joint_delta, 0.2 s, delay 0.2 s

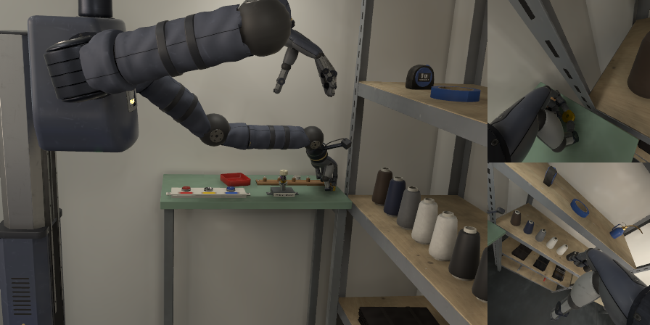R joints 105 17 -80 103 -110 97 -97, 509 14 379, 0 0 -100, 100 0 0, 96, tips 15 -12 123, 21 106 124, 4 106 125, -13 107 122, -28 104 102. L joints 46 17 -1 41 -14 -58 61, 704 461 2, 16 -8 -98, -47 -88 0, 11, tips 18 -28 107, 17 -64 109, 7 -44 69, -10 -41 61, -22 -40 55. Torso joints 787. Base. Camera 300 -1188 511, 6 97 -25, 100 -6 4

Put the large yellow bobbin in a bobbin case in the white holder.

R500500500501500501501500 L458519506673537373459498t499500499i500503499m500500501r500500500l500500501 B500500500
